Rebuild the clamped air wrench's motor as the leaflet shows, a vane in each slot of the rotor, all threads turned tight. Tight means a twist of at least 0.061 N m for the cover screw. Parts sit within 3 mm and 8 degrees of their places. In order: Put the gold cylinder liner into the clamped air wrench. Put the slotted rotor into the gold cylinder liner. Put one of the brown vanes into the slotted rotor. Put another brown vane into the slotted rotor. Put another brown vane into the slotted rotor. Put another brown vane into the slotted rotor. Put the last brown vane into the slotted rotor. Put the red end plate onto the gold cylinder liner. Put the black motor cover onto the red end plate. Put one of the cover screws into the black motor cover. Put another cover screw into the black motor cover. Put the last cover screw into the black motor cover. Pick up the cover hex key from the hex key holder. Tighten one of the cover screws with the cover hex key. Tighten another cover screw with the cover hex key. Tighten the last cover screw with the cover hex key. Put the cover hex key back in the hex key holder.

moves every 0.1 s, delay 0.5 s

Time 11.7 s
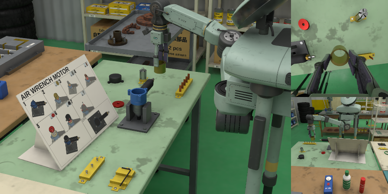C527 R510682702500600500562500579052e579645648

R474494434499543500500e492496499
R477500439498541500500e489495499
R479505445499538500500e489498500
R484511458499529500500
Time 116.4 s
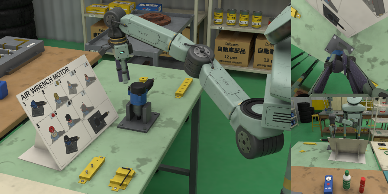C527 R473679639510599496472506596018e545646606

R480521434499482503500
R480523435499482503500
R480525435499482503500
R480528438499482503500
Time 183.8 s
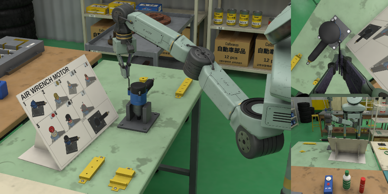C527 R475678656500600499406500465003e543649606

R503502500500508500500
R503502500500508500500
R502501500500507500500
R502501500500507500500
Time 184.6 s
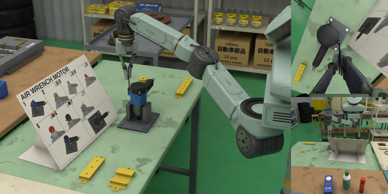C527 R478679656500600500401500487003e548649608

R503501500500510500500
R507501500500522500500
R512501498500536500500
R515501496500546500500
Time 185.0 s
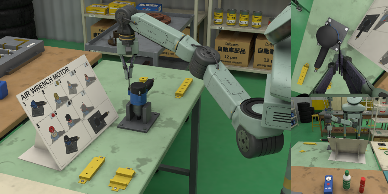C527 R478679656500600500400500492003e548649609

R516501493499554500500
R515501489499558499500
R513501485499560499500
R509501482500561499500
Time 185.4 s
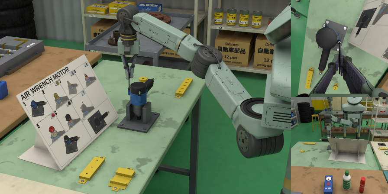C527 R482679656499600500404499529003e553649610

R506501481499560500500
R502501480499560500500
R497501480499561500500
R493501482498561499500
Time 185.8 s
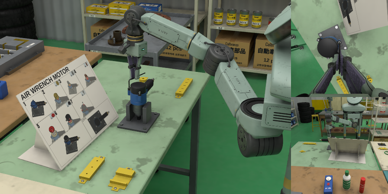C527 R488679651499600500455499590003e564648613

R489501483499560500500
R486501486499561500500
R483501489499560500500
R481501493499561500500
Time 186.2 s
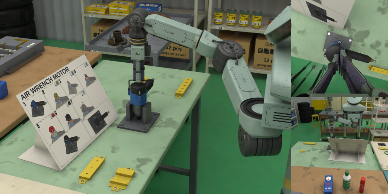C527 R488680644499600501529499596003e570645613

R480502497500560500500
R480501501500561501500
R481501506500561501500
R482501510500562501500
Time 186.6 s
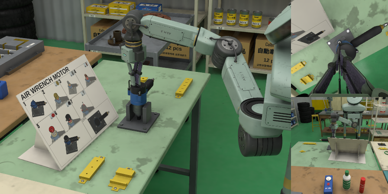C527 R482679637500600501595499532003e566640610

R485502513500560500500
R488501516500559501500
R492501516500553501500
R495501514501545501500
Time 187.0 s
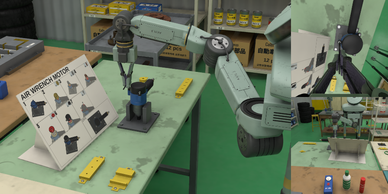C527 R475680638501600501591499458003e557638607

R498501511501532501500
R500501508501523501500
R500501504500512501500
hold
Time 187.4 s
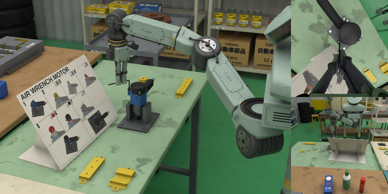C527 R470680643501600499532499405003e547639603

R500501501500502501500
hold
hold
R501501498500494501500
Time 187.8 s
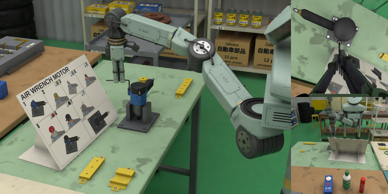C527 R469680646501600500500500400003e544640602

R501500496500488501500
R501499496499488501500
R500498498499492500500
R501496497499491500500
R501494495500486500500
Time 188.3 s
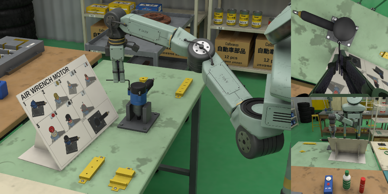C527 R469680646501600500501500400003e545640602

R503495493500475500500
R505497491500465500500
R509499490500454500500
R513499490500445500500
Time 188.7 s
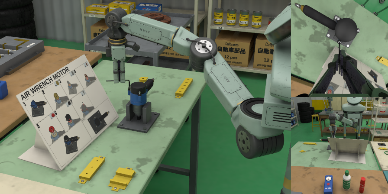C527 R469679645501600500514500401003e546639603

R517499494500441500500
R520498499499442500500
R523498503499442500500
R525499507499441500500
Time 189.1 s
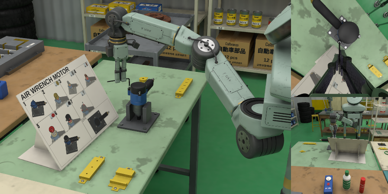C527 R472677641501600500559500419003e551638604

R526500511500440500500
R526499514500440499500
R524499516500442499500
R523500519500441500500
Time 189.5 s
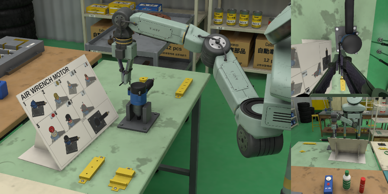C527 R478677640500600501598500479003e561638608

R521501520500441500500
R517500521500441500500
R513500520500441500500
R510501519500441500500
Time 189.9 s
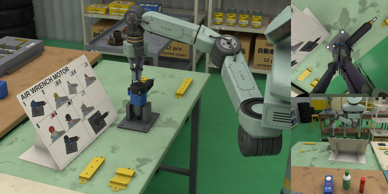C527 R489676645500600500581500559003e570641611

R506501517501440500500
R501500513501440500500
R496501510500440500500
R494501507500441500500
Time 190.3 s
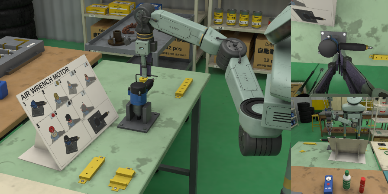C527 R497676653499600500511500599003e573645613

R490501503500440500500
R488501499501441500500
R488501496501448500500
R490501495501457500500
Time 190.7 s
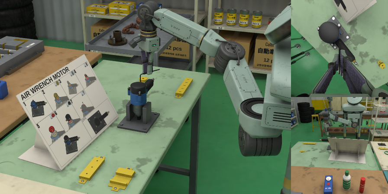C527 R499677659499600499434500575003e569647614

R493500495500470500500
R494500496500479500500
R497500498500488500500
R498500499500493500500
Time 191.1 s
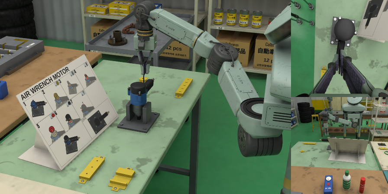C527 R494677660500600499400500501003e564649613

hold
R499500499500499500500
hold
R500500500
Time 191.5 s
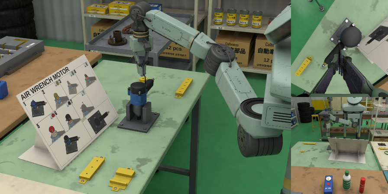C527 R492677658501600500408500461003e562649613

hold
hold
hold
R494500496500478500500
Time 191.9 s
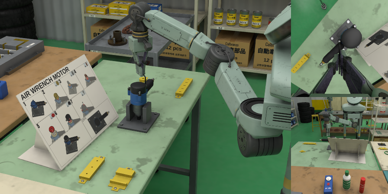C527 R491677658501600500409500458003e562649613

R490501491499459500500
R492502492500466500500
hold
R501501501500501500500
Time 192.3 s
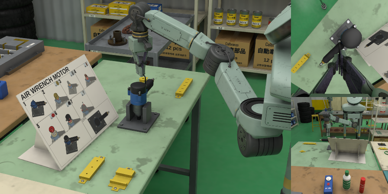C527 R491677658501600500409500458003e562649613

R501501502499506500500
R501502501500507500500
R502502501500507500500
R502502502500507500500
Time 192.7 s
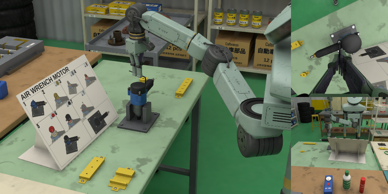C527 R489678656501600500433500426003e560649613

R502502502500507500500
R502501502500506500500
hold
R501500501500502500500
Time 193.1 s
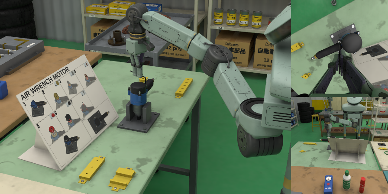C527 R489678656501600499426500433003e561650613

hold
hold
R503500502501510500500
R506500504501521500500
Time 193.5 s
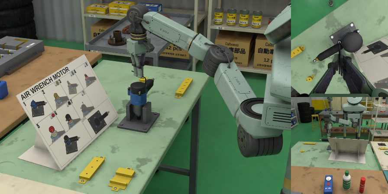C527 R490679657500600499421499438003e561650613

R511500505500535500500
R514500505500545500500
R518500503500553500500
R519500499500559499500
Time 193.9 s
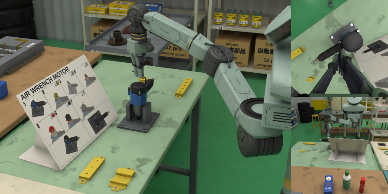C527 R491679657500600499415500447003e562650613

R519500495500560499500
R518500491500561499500
R516500487500561500500
R513500485499560500500
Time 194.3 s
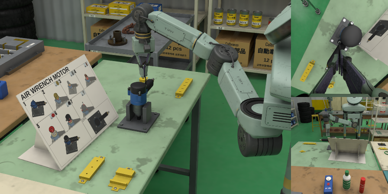C527 R496679659499600499400499500003e568649614

R509500482499560500500
R505500481499561499500
R500500480499560499500
R496500481499560500500e503494497
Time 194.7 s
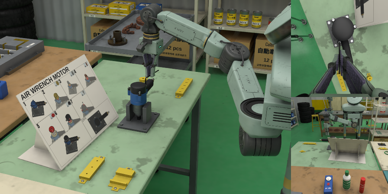C527 R504679655498600500442499582003e579648615

R492500482499561500500e499499499
R488500484499561500500
R485500487499560500500e490499500
R483500490500561501500e487499500
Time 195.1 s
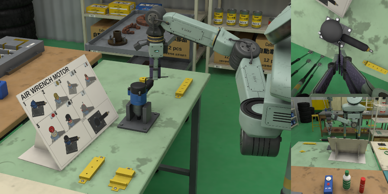C527 R505679648499600501513499599003e586644613

R481500494500560501500e484497498
R480500498500560501500
R480500503500560501500
R481500507500560501500
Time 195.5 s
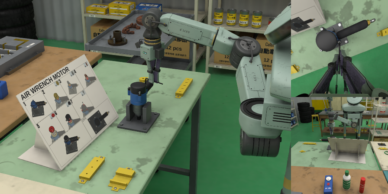C527 R500679641500600501589499545003e583642613

R483500511500560501500
R486501514501560500500
R489501517501561500500
R493501519501559500500
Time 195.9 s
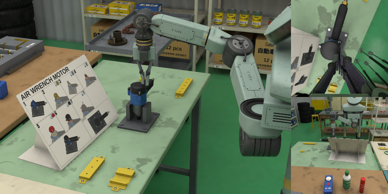C527 R493679640501600500596500473003e576640611

R497501517501552500500
R500501515501544500500
R501501511501531500500
R502501508500521500500
